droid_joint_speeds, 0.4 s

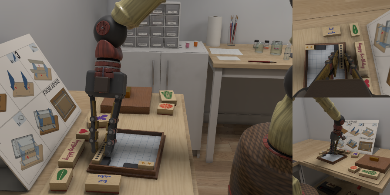R joints -7 8 26 99 31 47 -102, 558 166 847, 2 38 -93, 100 -5 1, 23. Torso joints 47. Camera 388 786 1216, 9 -93 -36, -99 -11 1

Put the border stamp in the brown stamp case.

[0.01, -0.05, -0.04, 0.01, -0.04, 0.07, 0.07, 0.82, 0.000]
